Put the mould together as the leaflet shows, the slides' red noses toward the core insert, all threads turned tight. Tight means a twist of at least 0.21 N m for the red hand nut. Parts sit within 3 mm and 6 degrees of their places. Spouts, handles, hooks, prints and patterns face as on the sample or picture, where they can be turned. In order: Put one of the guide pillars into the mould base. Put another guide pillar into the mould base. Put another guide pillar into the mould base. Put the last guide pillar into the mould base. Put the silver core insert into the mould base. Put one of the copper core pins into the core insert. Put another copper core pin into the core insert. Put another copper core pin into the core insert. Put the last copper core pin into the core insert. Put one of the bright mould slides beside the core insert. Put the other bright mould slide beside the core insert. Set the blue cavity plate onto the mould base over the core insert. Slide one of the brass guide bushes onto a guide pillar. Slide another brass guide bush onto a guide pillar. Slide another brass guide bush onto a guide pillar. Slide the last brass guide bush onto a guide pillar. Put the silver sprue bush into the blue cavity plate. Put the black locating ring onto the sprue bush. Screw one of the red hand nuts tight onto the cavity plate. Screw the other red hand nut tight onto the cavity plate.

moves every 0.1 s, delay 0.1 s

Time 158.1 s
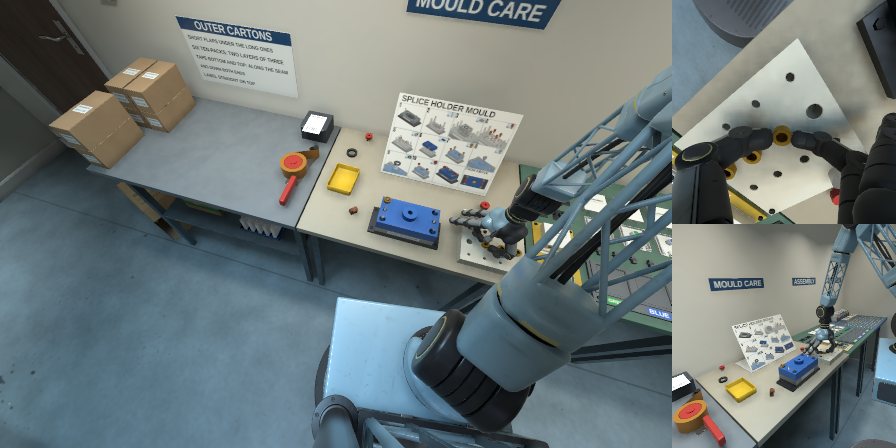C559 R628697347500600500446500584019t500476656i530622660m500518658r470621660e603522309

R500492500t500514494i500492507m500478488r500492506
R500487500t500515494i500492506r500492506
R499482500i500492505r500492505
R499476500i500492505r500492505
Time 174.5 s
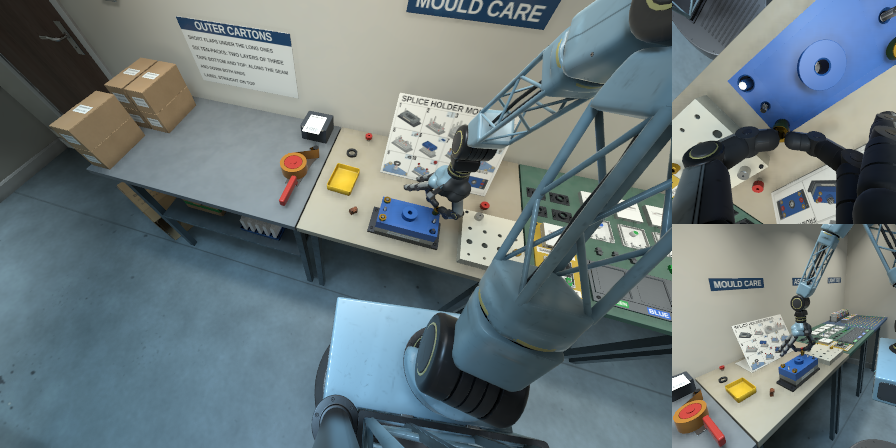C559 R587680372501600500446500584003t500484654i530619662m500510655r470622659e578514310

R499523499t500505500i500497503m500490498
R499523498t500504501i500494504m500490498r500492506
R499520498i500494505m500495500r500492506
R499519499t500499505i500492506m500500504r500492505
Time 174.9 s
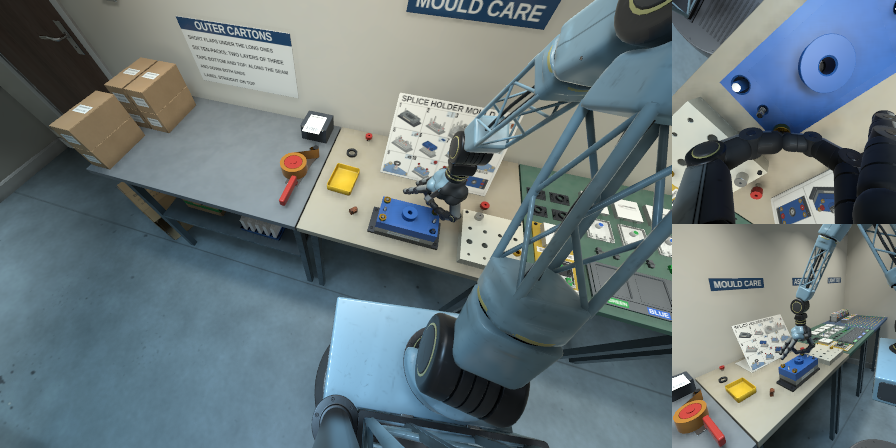C559 R587684372501600500446501584000t500488650i530614666m500506651r470616664e579516313

Rt500496507i500492505m500505507r500492505
Rt500497507m500504507r500492505
Rt500499507i500497502m500501506r500492505
R499515499t500499507i500498501r500493504
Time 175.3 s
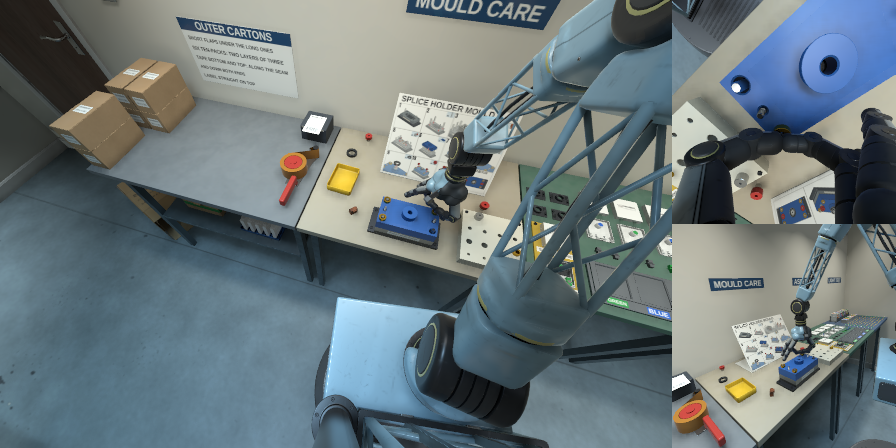C559 R587684372501600500446501584000t500488649i530605672m500506650r470605671e579516314

R499504499t500495507i500504498m500505507r500502499
R499492499t500488509i500511492m500514509r500514491
R499484499t500484507i500516488m500520507r500519487
R502480498t500486505i500512490m500517504r500518487
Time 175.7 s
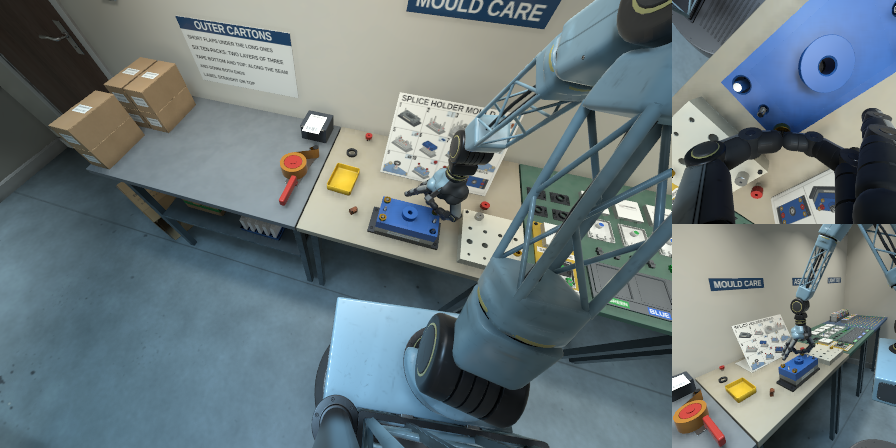C559 R587681371501600499446501584008t500482655i530612668m500514657r470611667e578514309

R514479493500504500500i500510492r500510492
R528481487500509500500t500496501i500508493r500505496
R541490480500512501500i500509492
R549501476500514501500i500505496
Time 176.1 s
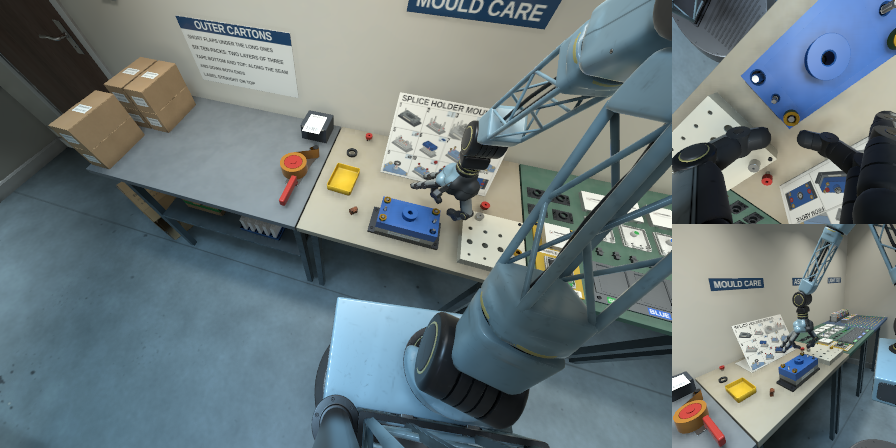C559 R594673368501600500453500588032t500471658i530620661m500527660r470625657e579510301

R553510475500515500500i500505496
R553512475500516500500
R551513475500516500500
R552513475500517499500
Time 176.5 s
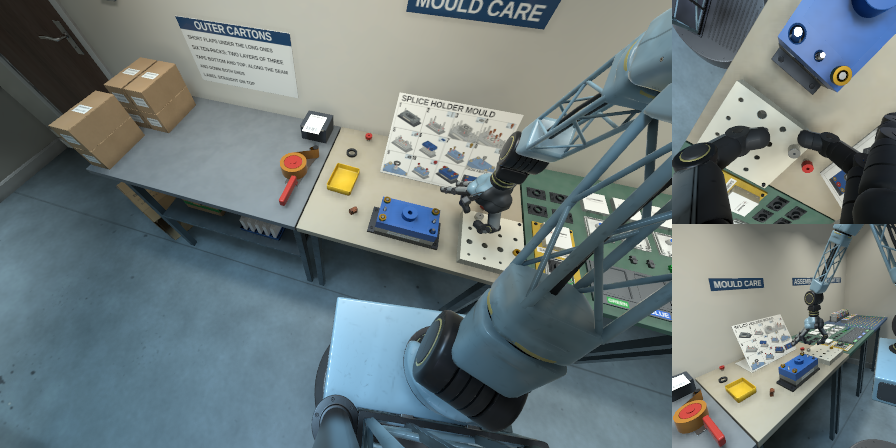C559 R616677357499600500473500596033t500471658i530623658m500527660r470625657e589512300

R552513475499517499500i500502498
R552513475500516499500
R551516475500515499500
R549518476500514499500
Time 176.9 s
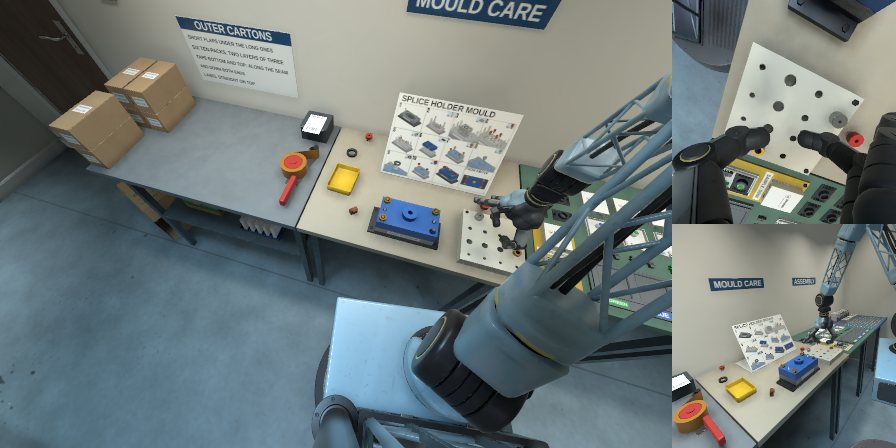C559 R640683346500600500500500600033t500471658i530623659m500527660r470625657e600516300

R540521481500512500500
R528521487500508500500
R515514493500504499500
hold
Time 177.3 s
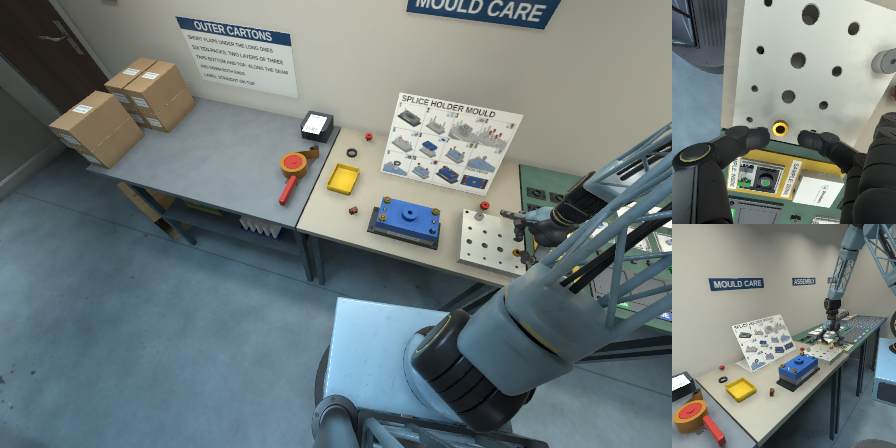C559 R652691340499600500512500599033t500471658i530623659m500527660r470625657e610521302

hold
hold
R499510501t500502499i500502498m500499500
R499519501t500505499m500495500
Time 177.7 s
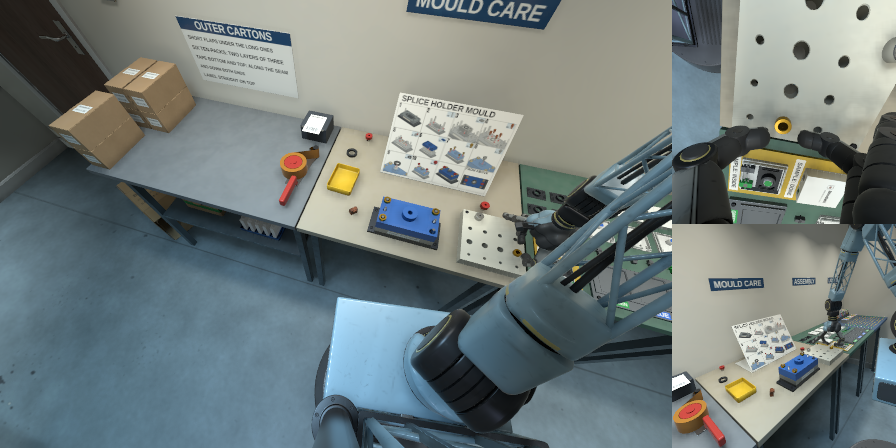C559 R653691340500600500513500599033t500471658i530623659m500527660r470625657e610522303

R499519501t500505500
R500511501m500495500
R499504500t500498500m500495500
hold
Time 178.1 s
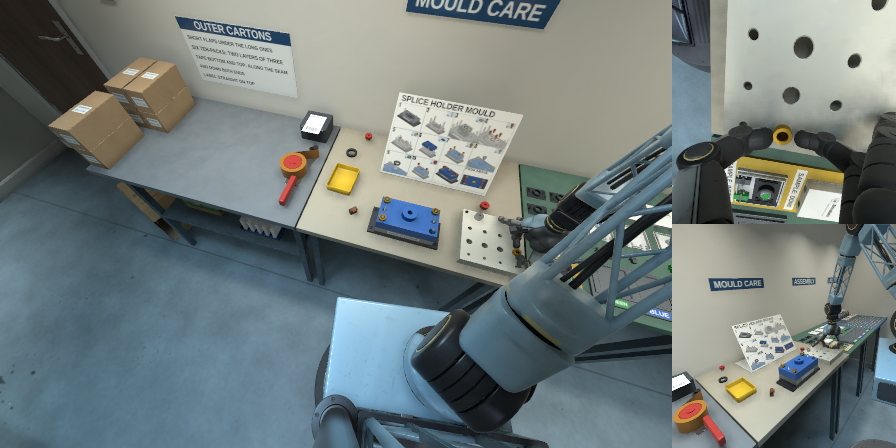C559 R653697340500600500513500599023t500475657i530622660m500522660r470625657e613525306

Rm500496501
Rm500496501
R499500499t500502500m500498499
R499498499t500508498i500499500m500489495r500496503
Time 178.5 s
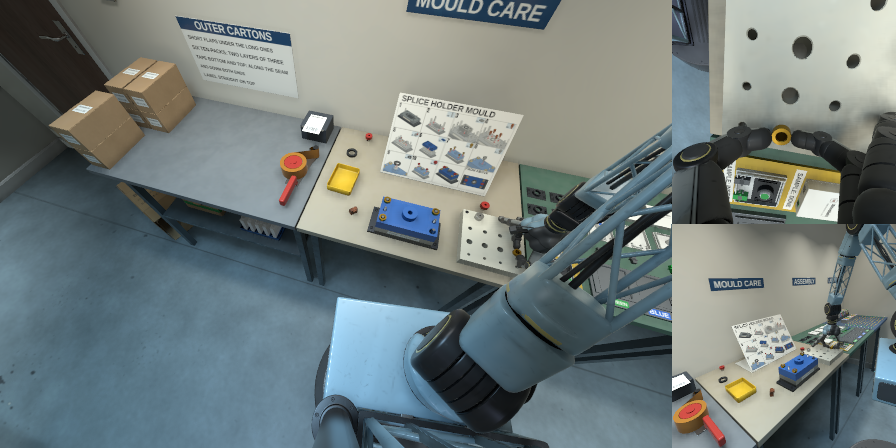C559 R653697340500600500513500599022t500473657i530622660m500518660r470625657e613525306

R499493499t500514494i500496503m500482489r500493506
R500487500t500515493i500493506m500479487r500493506
R500482500t500516493i500494505m500478488r500492506
R498477501500501500500i500495503m500477487r500492506
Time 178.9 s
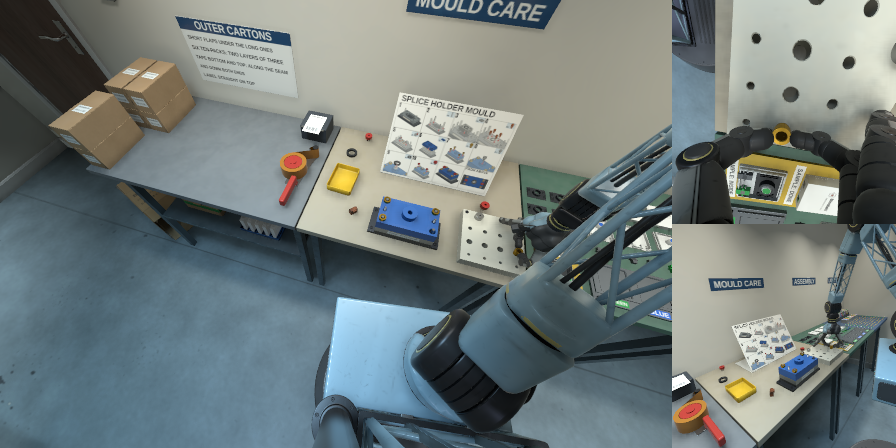C559 R652693340500600500513500599018t500476657i530614666m500517659r470617663e610522303

R488472502500506500500i500496503r500492506
R476469504500512500500i500497502r500492505
R464472507500516500500t500515492r500492505
R456479509500519500500r500492505
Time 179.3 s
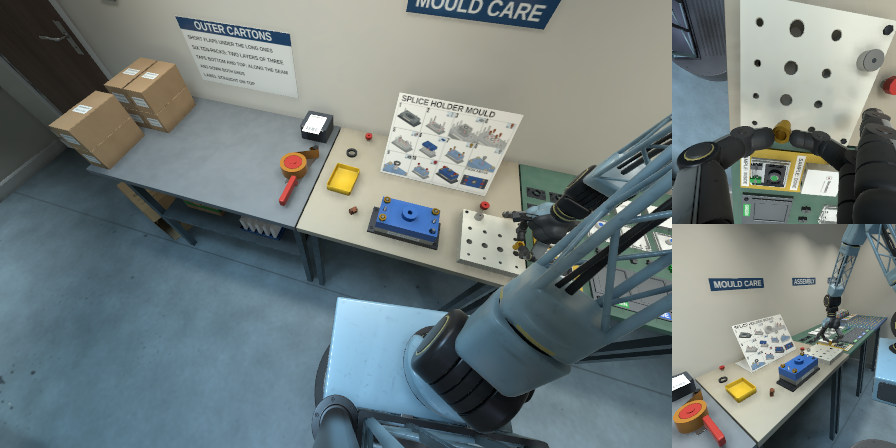C559 R644681341500600501527499596017t500476658i530608670m500517660r470607670e597514299

R453485509499520500500r500492505
R454488508499520501500i500499501
R456490508500519501500
R457491509500519501500
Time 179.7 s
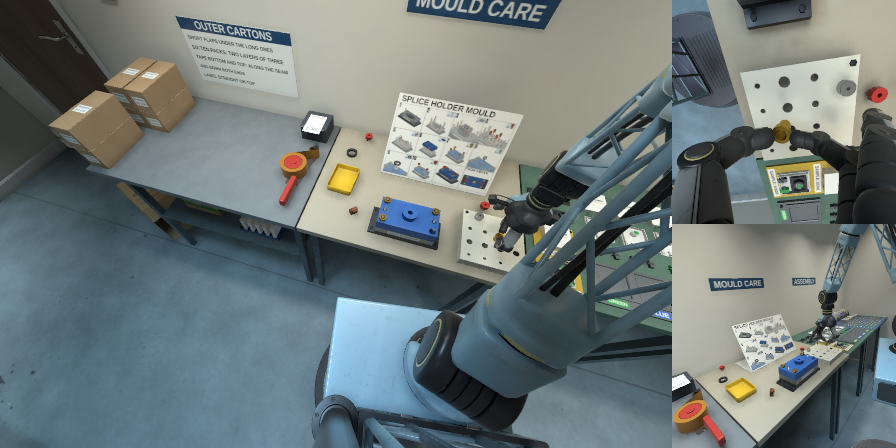C559 R625675345501600500553500585017t500476658i530608670m500517660r470600675e583509297

R457491508500519500500i500500499
R457491509500519500500
R456491508500520501500
R454490509500520501500
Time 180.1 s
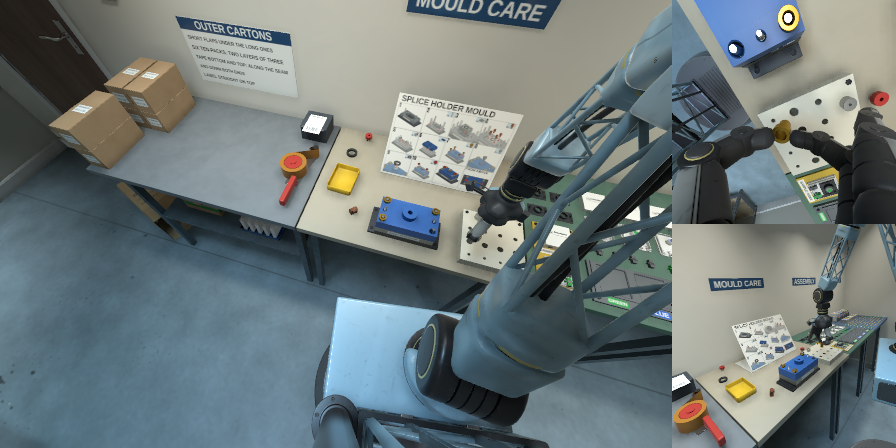C559 R607672348501600500575499566017t500476658i530603674m500517660r470599675e571507294

R451491509500520501500
R450494509500519501500
R457501508500516501500
R467507506500512501500
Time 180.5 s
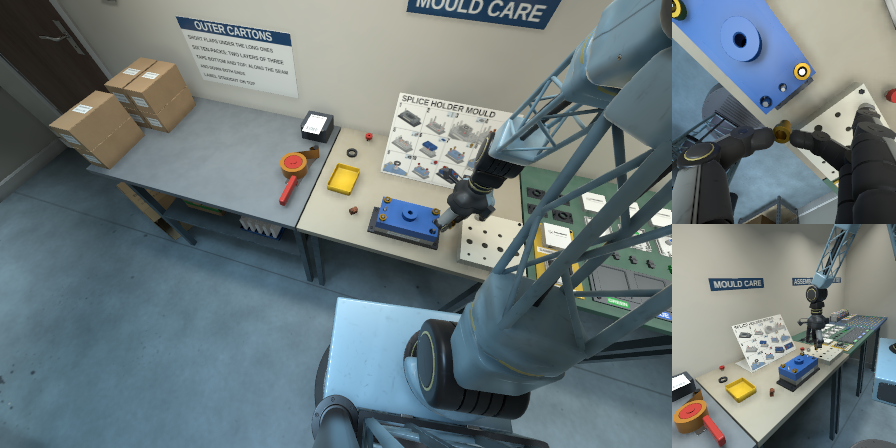C559 R587669352501600500590499544017t500476658i530602674m500517660r470599675e563505291

R482507503
R494503501500502500500
hold
hold
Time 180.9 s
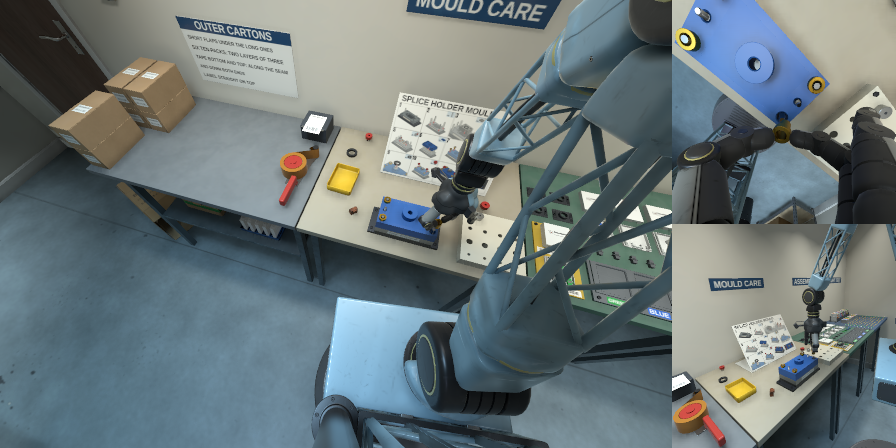C559 R582671353501600500592499539017t500476658i530602674m500517660r470599675e561505293

R501500500499500506500
R502501500497500512500
R503501500496500514500
R502501500496500513500
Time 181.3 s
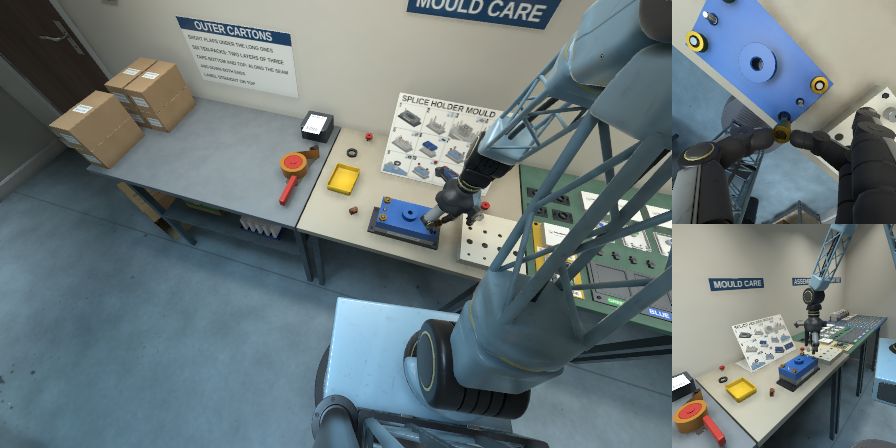C559 R582672352488599496592512538017t500476658i530602674m500517660r470599675e566507296

R500500500498500509500
hold
R500499500
hold
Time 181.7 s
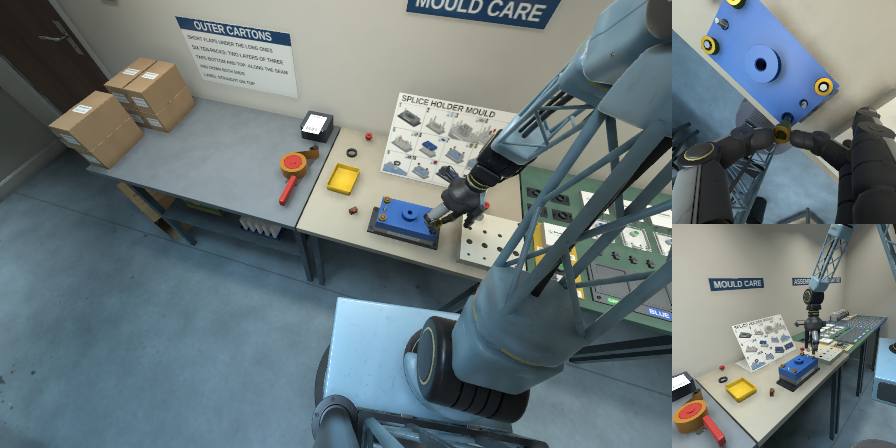C559 R582672353481598494590520538017t500476658i530602674m500517660r470599675e569508298

hold
hold
R500507500499500500500
R500513500
R500514500
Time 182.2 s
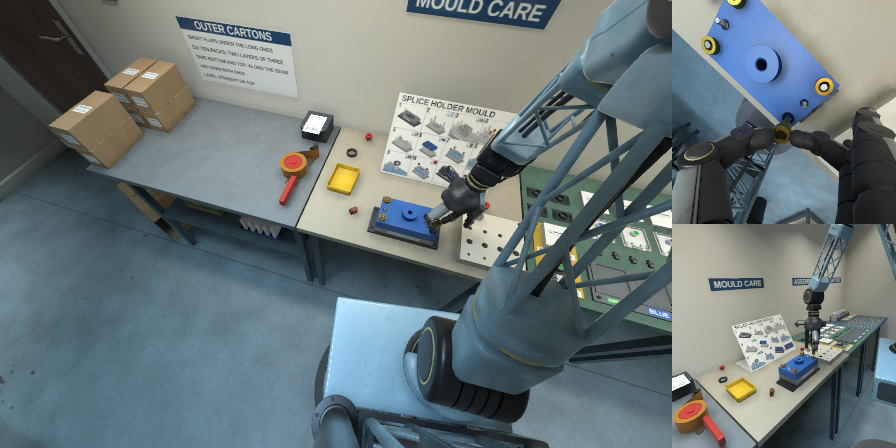C559 R582673353481598494590520538017t500476658i530602674m500517660r470599675e570509301

R500510499
R500508499500500499500
R500508500
R500509500
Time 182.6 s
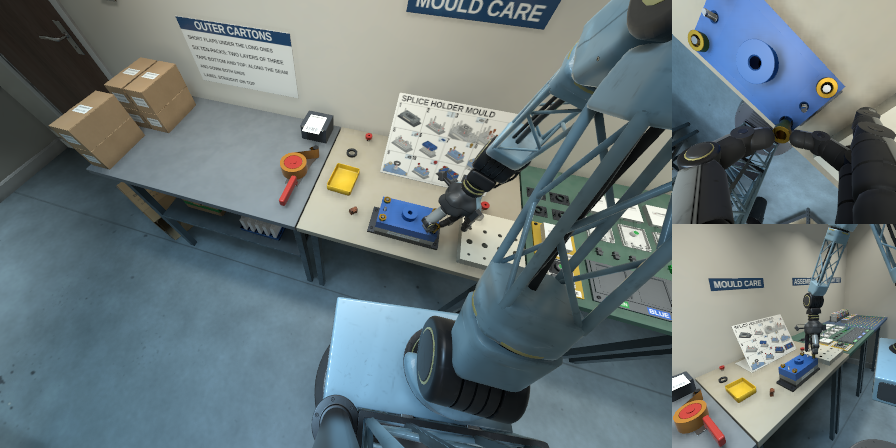C559 R582678352481598493590520538017t500476658i530602674m500517660r470599675e571510304

R500508500
hold
hold
Rt500515491i500506496m500478488r500500499
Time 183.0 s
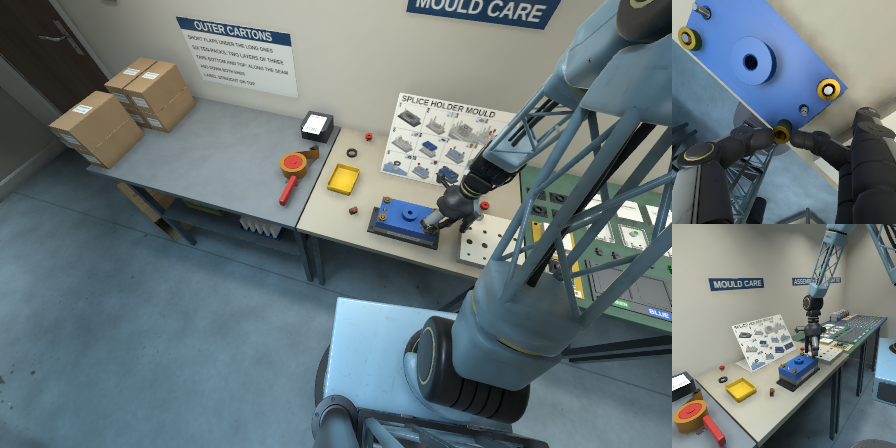C559 R582680353481598493590520538017t500476658i530602674m500517659r470599675e571511306

hold
Rt500512493i500505497m500483491
Rt500504498i500501499m500494497r500501500
R500501500t500499500i500499500m500500501
R500499500m500501500r500500501
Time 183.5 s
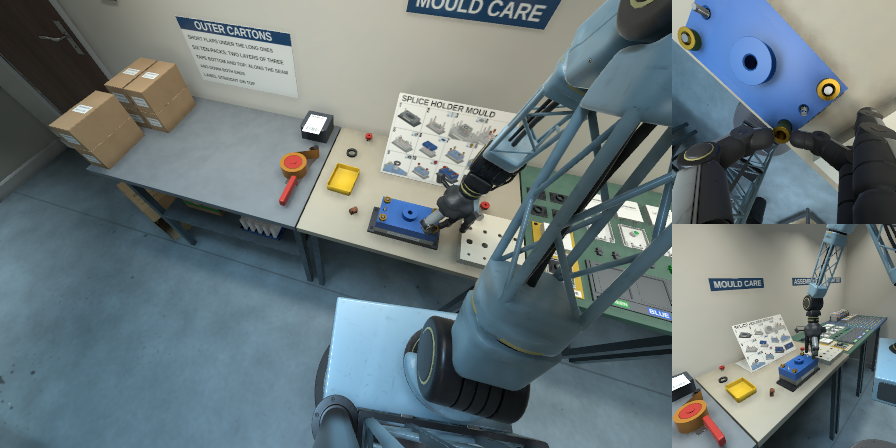C559 R582680353481598493590520538017t500476658i530602674m500517659r470600674e571511306

R500496500t500499500
R500490500t500498500i500505497m500502500
R500487500t500497500i500510494m500505500r500504498
R500490500t500496500i500517490m500507500r500512493
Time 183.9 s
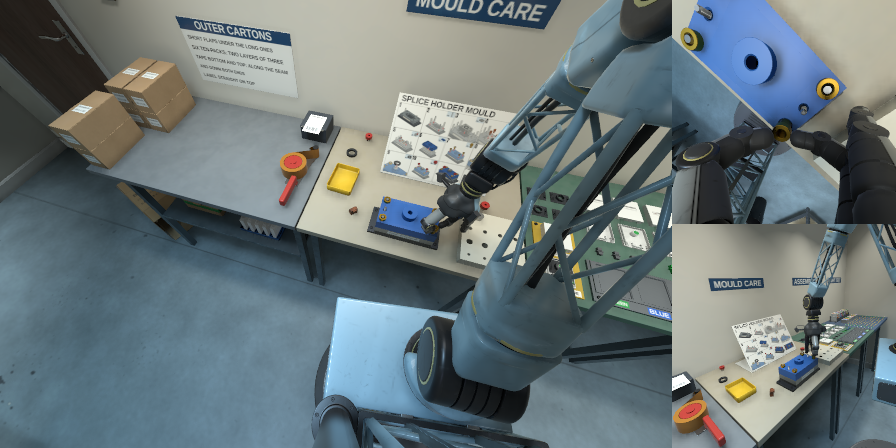C559 R582677352481598493590520538020t500475658i530596677m500518660r470600675e570510302

Rt500498500i500520486r500512492
Ri500515490r500517488
Ri500516487r500512491
R500500499500500499500t500504500i500514488m500498500r500514488
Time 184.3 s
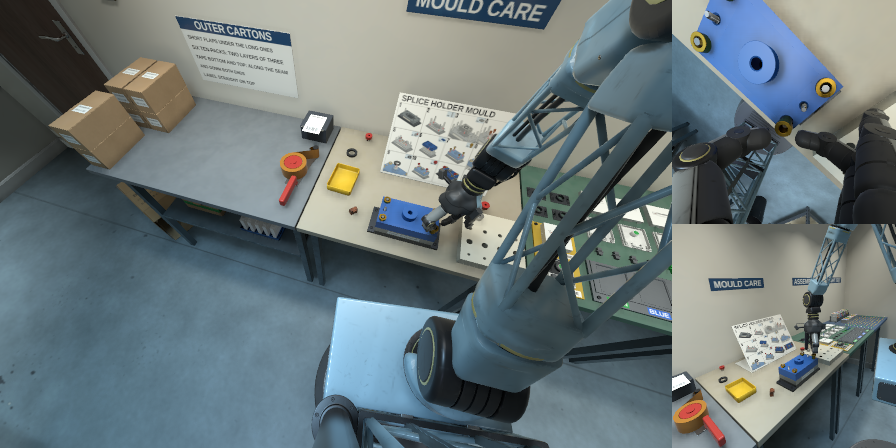C559 R582675353481598493590520538029t500472657i530612668m500524660r470613667e570509302

R500501499502500493500t500506500m500495500r500509492
R499501500505500487500
R497501500505500487500t500504500m500495500e484495489
R498502500503500491500t500503500m500495500
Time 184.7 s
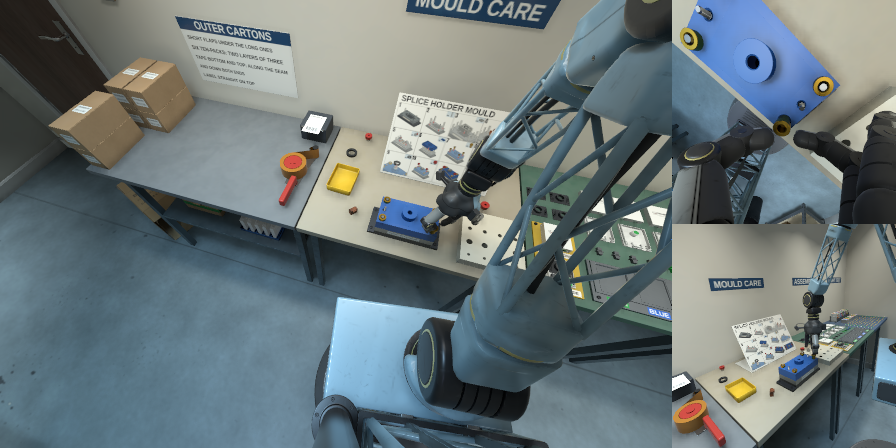C559 R583676353495600498592506538019t500477658i530619662m500520660r470624657e565508299

R500502501
R499502500501499498500t500503500
Rt500501500m500500501
R500502500500500500500t500503498i500505496m500494497r500498502
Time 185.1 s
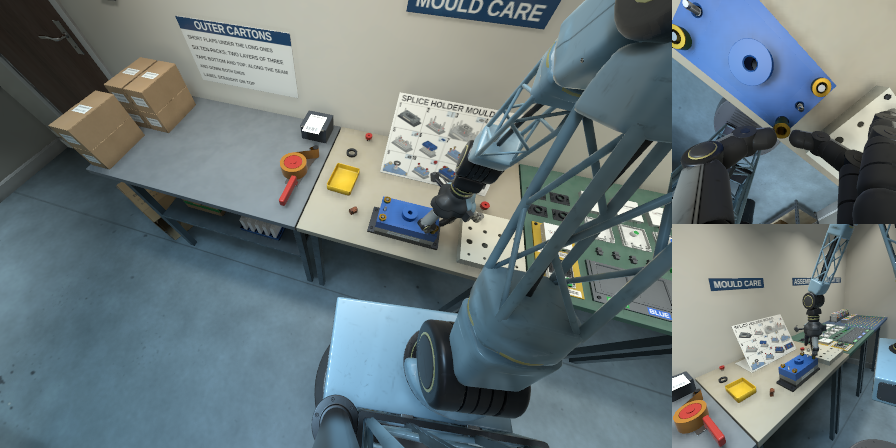C559 R582677353499600500592501539013t500480658i530619662m500516660r470624657e563507298

R501508500t500501500i500506495m500499500r500501500
R500514500m500498499
R500515500t500505498i500501499m500493497r500497503
R500516500t500506498i500493505m500491497r500492507
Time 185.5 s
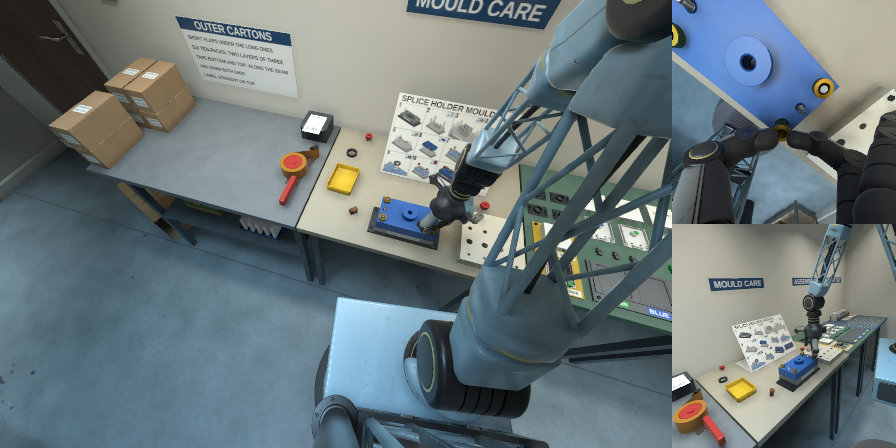C559 R582679353498600499592502539008t500482656i530624658m500513657r470624657e564509302

R500519500t500507498i500491507m500490497r500490508
R499520499i500492506r500490508
R499520499t500501502i500492506m500498502r500492506
R499519499t500498505i500492505m500501505r500493505
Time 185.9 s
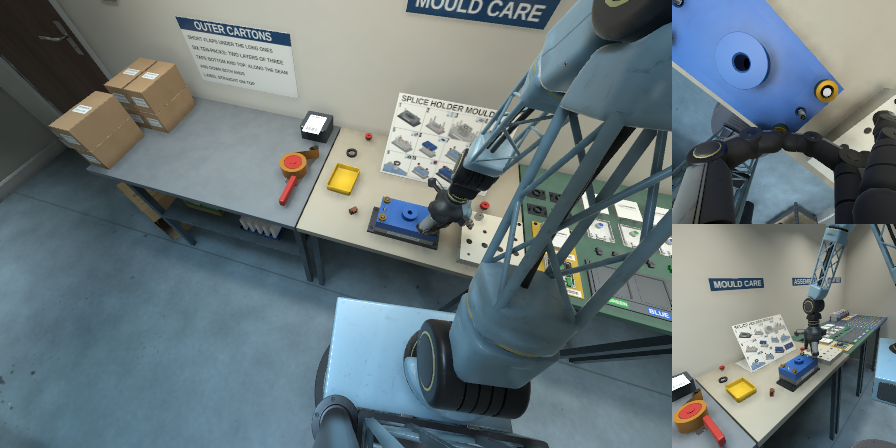C559 R582683353498600500592502539000t500488650i530615665m500506652r470614666e565511306

R499519499t500497506i500492505m500503506r500496503
Ri500492505m500502507
Rt500499506i500492505m500499505
Rt500500506i500492505m500497505
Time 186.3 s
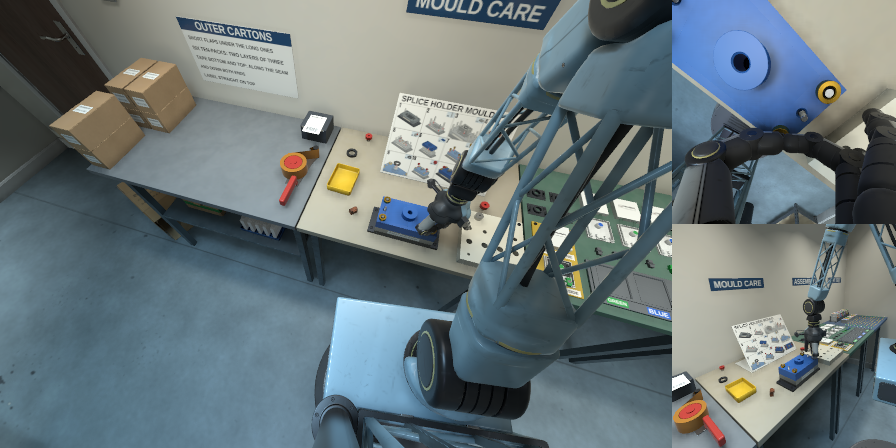C559 R582684354498600500592502539000t500488649i530605671m500507650r470609670e565511307

R500516499i500494503
R500508499t500498506i500503498m500500506r500504497
R500499499t500495508i500515491m500506509r500506496
R499495499t500493508i500521486m500510509r500513490
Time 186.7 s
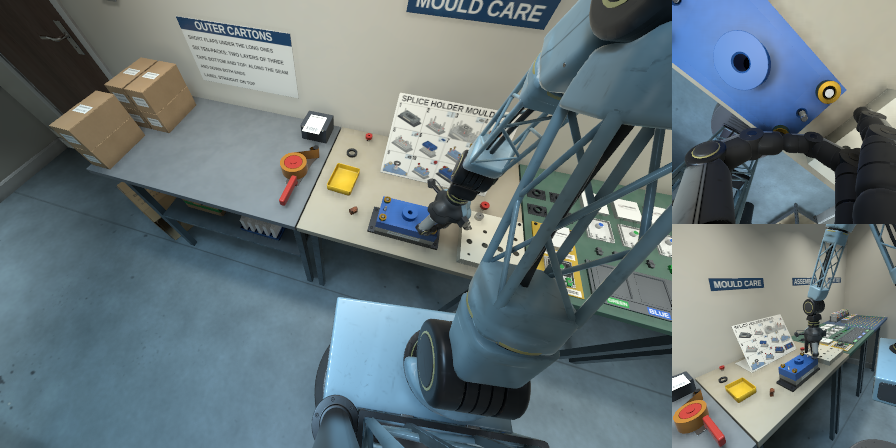C559 R582683353498600499592502539000t500488650i530601673m500507652r470610669e565510305

R500494499t500493506i500519486
R500497500t500494505i500512490m500509505r500509492
R500501500t500497502i500507494m500504502r500505495
R500507500t500499501m500502501r500504496
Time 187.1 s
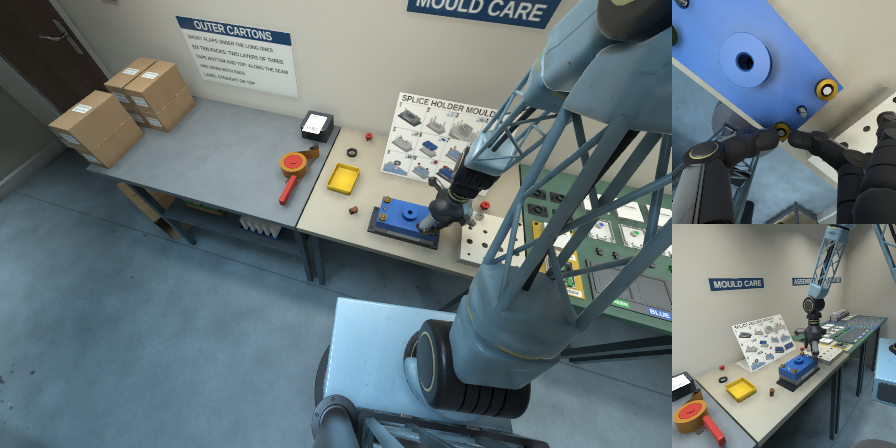C559 R582681353498600499592502539011t500481658i530622659m500516660r470620661e564509303

R500513500
R500516500r500505496
R500518500t500499502r500505496
R500520500t500502501i500497502m500496500r500502498
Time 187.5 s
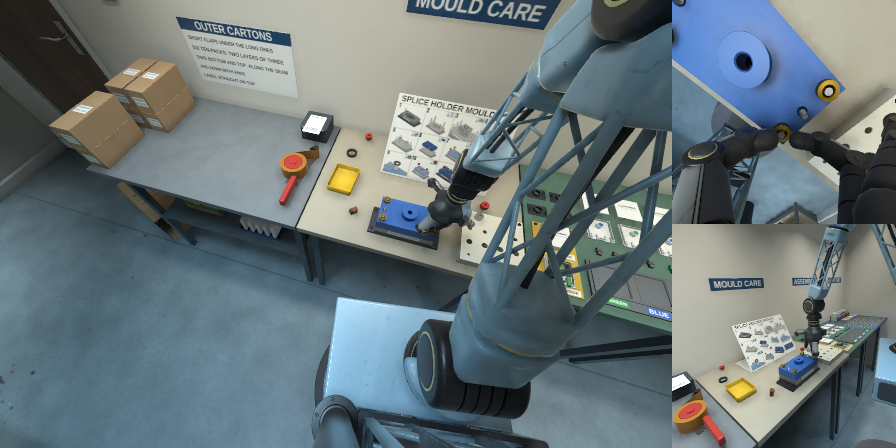C559 R582683353498600500592502539012t500481655i530624657m500516657r470622660e565510306

R500521500t500507500i500494505m500488497r500497502
Rt500511499i500492506m500483495r500494505
Ri500493505r500495504
Ri500493505r500498502
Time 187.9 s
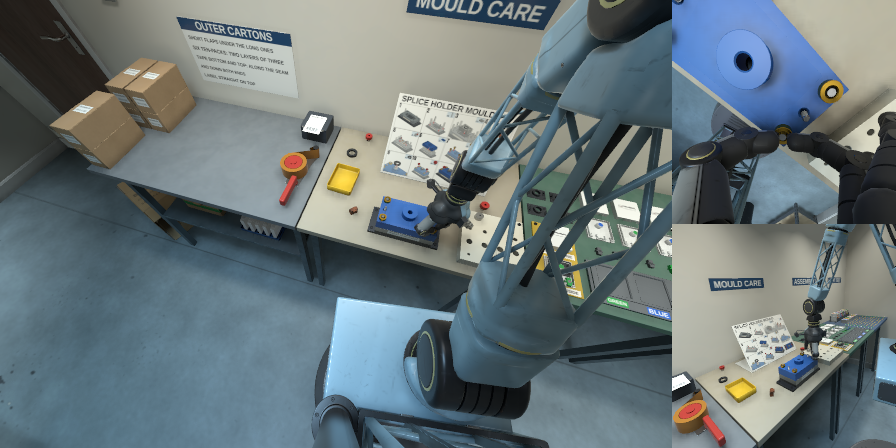C559 R582684353498600500592502539006t500483651i530617663m500512652r470615666e565511307

Ri500494504r500499501
hold
R502511500t500505500i500499501m500492499
R502498500t500501500i500503498m500499500
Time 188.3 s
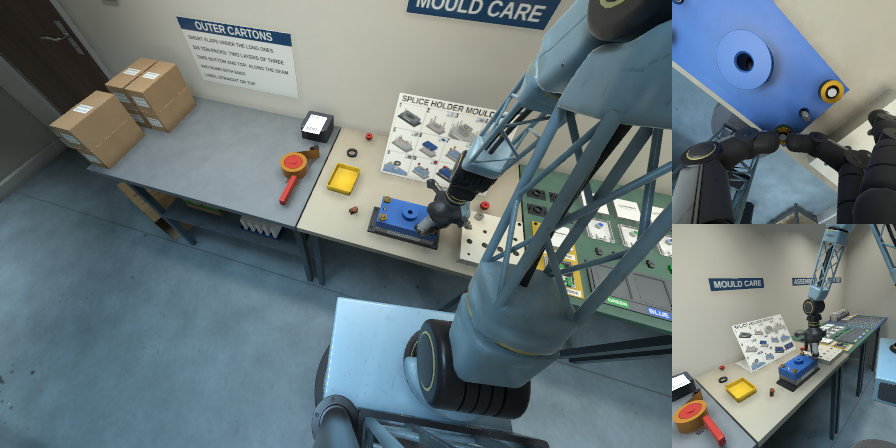C559 R582683353498600500592502539006t500483651i530611666m500512652r470614666e565511306

R501488500t500499499m500500499
R501481500t500498499m500503499
R506478502t500493503i500506496m500509504r500505496
R517480508500500499500t500488505i500507495m500514506r500507495
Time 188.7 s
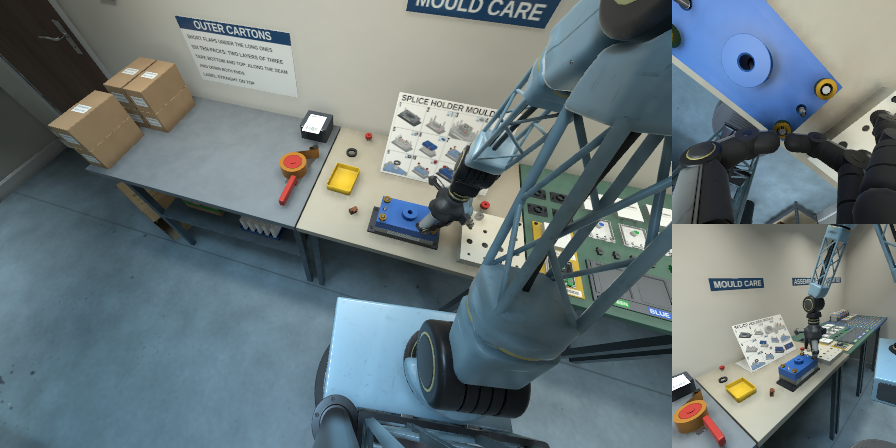C559 R582678353498600499592502539006t500482651i530614664m500512652r470613667e563508299

R530487513t500488506i500507495m500514507r500506495
R540498517500500499500i500506496m500511504r500506495
R546508520t500495503i500504497m500506503r500506494
R547514521501500499500
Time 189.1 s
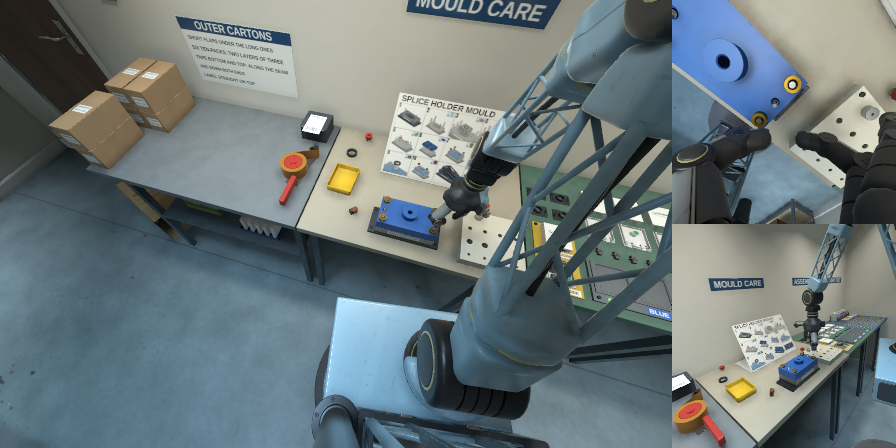C559 R595674359499600500592501539032t500471657i530624658m500526659r470620661e568510303

R547516520501500498500m500502501r500503497
R546516520
R545517520
R545519519501500498500
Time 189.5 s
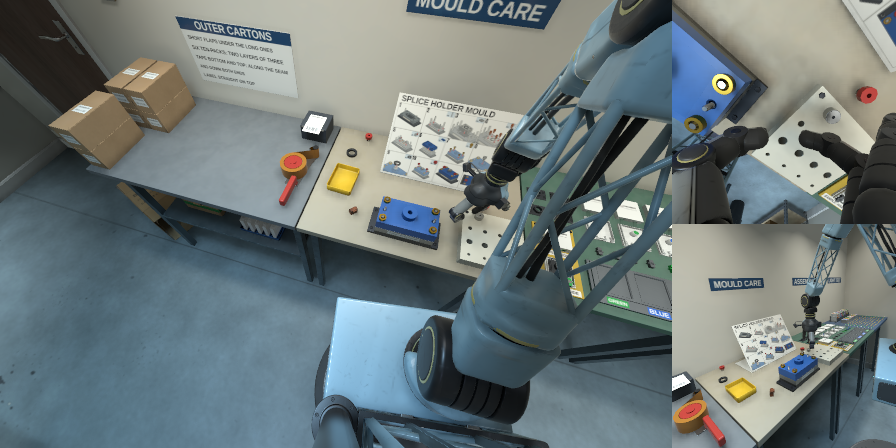C559 R615680367500600500592500539036t500469658i530624657m500529660r470624657e579517315

R540521517
R531522514
R520518509
R509509503501500499500
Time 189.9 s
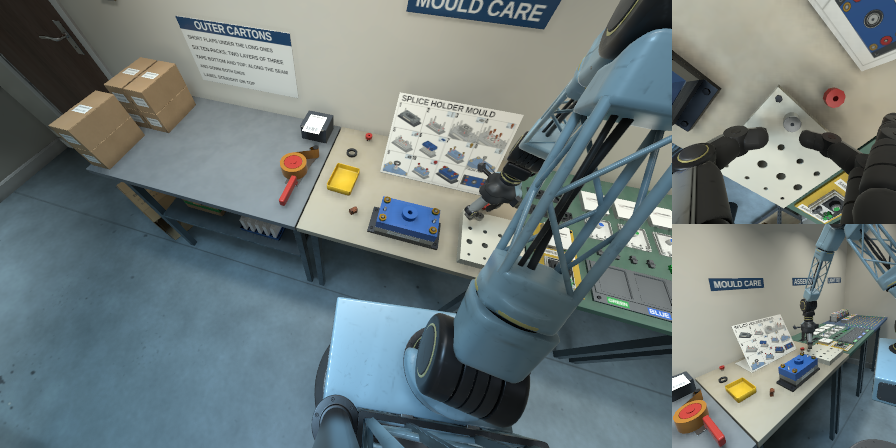C559 R631690374502600500592499539037t500469658i530624657m500529660r470624657e587525324

hold
hold
hold
R499510501t500504500m500497500
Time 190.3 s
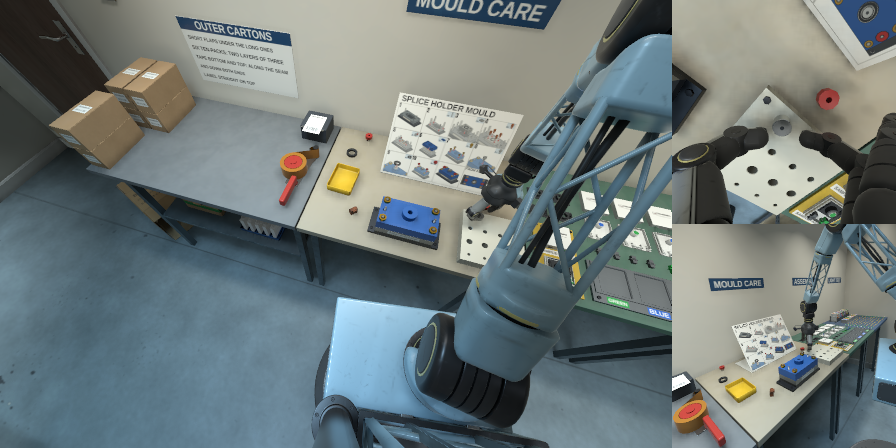C559 R631690374502600501592498539037t500469658i530624657m500529660r470624657e588525324

R498519501501500499500t500506500m500495500
R499519501
R500512500t500504500m500495500
Rt500498500m500495500
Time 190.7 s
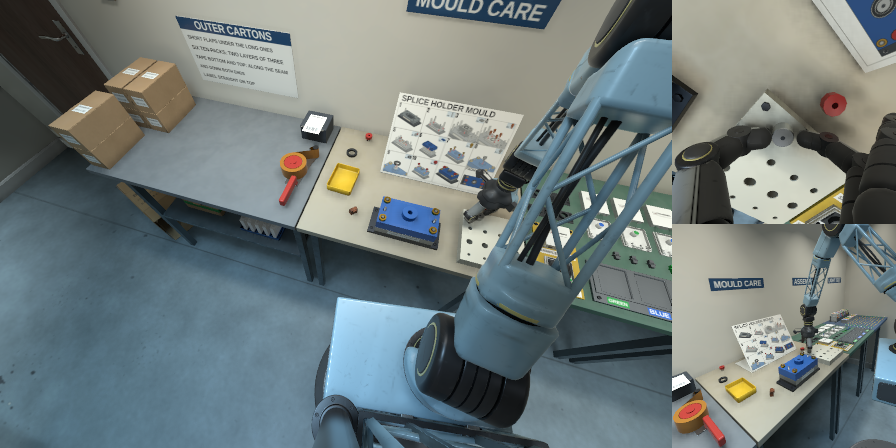C559 R631696374503600501592497539028t500474658i530624657m500525660r470624657e590528328

R500502500t500497500m500495500
Rt500499500m500498499
Rt500503499i500497502m500494497r500495504
R499498500t500507497i500493506m500490494r500493506
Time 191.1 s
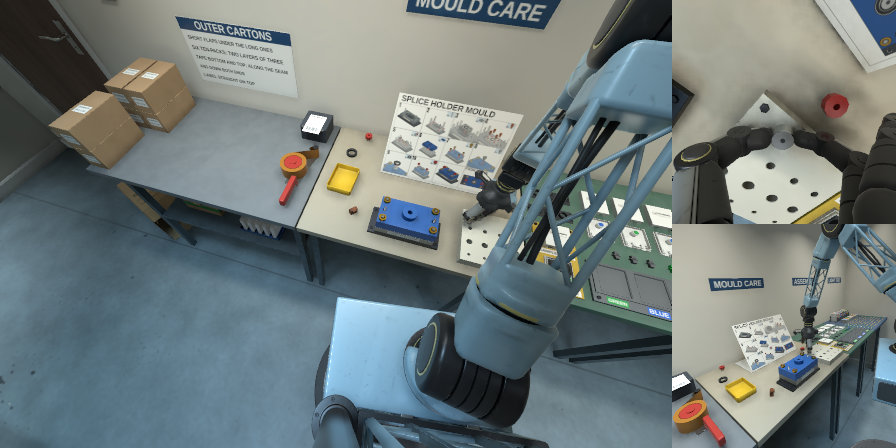C559 R631697374503600502592496539025t500473657i530623658m500521660r470623658e590529328

R500495500t500507497i500490508m500489494r500492506
R500489500t500509497i500492506m500488495r500492506
R500484500i500494504r500492506
R500477500i500497502r500492505
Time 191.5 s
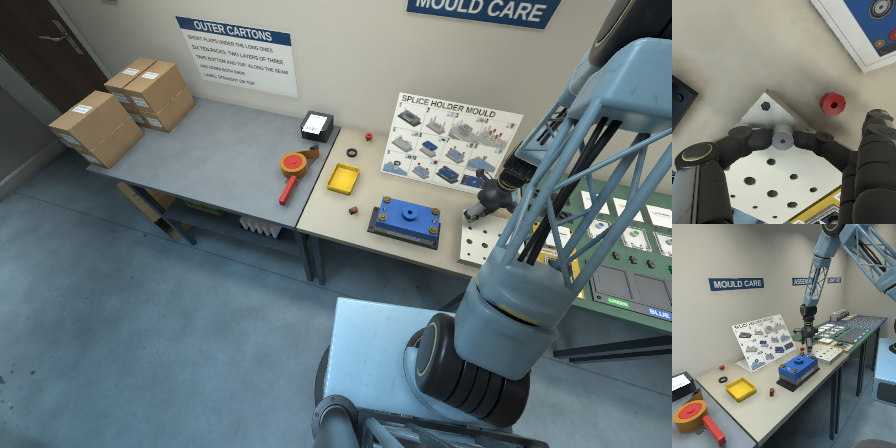C559 R631693374503600502592496539022t500475657i530608670m500521659r470614665e588526326

R498473499r500492505
R488469498500495500500m500487494r500492505
R476468497500490500500r500492505
R461472497499485500500r500492504
